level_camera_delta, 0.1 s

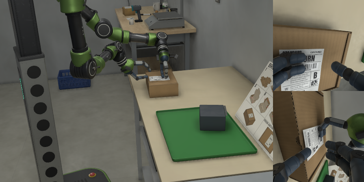R 24 655 1879, 91 41 6, 41 -91 3, 27, tips 0 -23 146, 12 21 147, -12 21 147. L 129 683 1860, 4 93 -38, 6 -38 -92, 43, tips 0 30 129, 12 -29 131, -12 -30 131. Base. Camera 1589, -2 38 93, 100 5 0

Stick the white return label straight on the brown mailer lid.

R501502501500500500501t500500500i500500500m500500500 L495512498497500501508t500500500i500494503m500491503 B500500500
